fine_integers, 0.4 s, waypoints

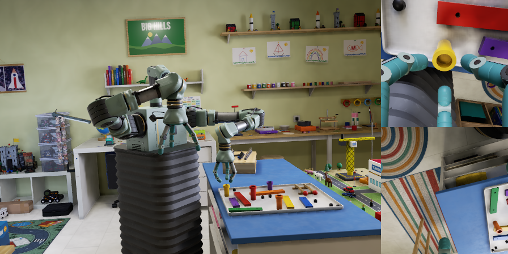R 443 -276 331, 0 0 -100, 0 100 0, 142, tips 0 -82 147, 71 41 147, -71 41 147. L 329 165 93, 0 0 -100, 100 -5 0, 44, tips 0 30 146, 26 -15 147, -26 -15 147. Base. Camera 1398 -1209 557, -68 72 -11, 73 68 -5
44305,-27576,33136,0,-31399,-18,14210,0,-8181,14668,7068,4079,14675,-7069,4080,14674,32893,16549,9320,-22782,-21600,48,4378,0,2982,14648,2568,-1520,14659,-2610,-1482,14662,0,0,0

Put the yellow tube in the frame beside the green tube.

44304,-27574,33124,2,-31405,-13,14210,0,-8180,14669,7068,4079,14675,-7068,4079,14675,32894,16606,6694,-22791,-21604,60,4365,0,2975,14646,2527,-1502,14656,-2566,-1526,14654,3,1,2
